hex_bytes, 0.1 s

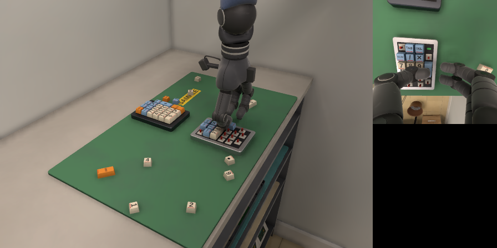R 109 424 659, 3 100 5, 52 -6 85, 19, tips 0 -21 156, 15 20 160, -15 21 160. Base. Camera 458, -1 55 83, 100 1 0

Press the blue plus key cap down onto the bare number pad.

7FB7FB7EC80E7F27F4DD980080280C800800800800800800800800800
